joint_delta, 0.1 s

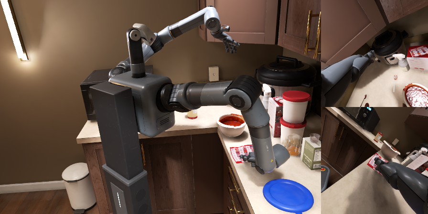R joints 46 114 -118 110 20 41 28, 303 -438 906, 9 17 -98, 61 77 18, 3, tips 58 103 74, 30 119 117, 6 126 120, -19 119 116. L joints 116 28 -67 60 -102 91 -124, 579 -116 1365, 0 0 -100, -100 0 0, 2, tips 58 -103 74, 30 -119 117, 6 -124 121, -19 -120 116. Torso joints 749. Camera -639 -883 1675, 62 68 -38, 71 -70 -10

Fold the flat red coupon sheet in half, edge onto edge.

R499485507474473514520497t500500500i500500500m500491505r500500500 L501497500495500500498500t500499500i500500501m500500500r501501500
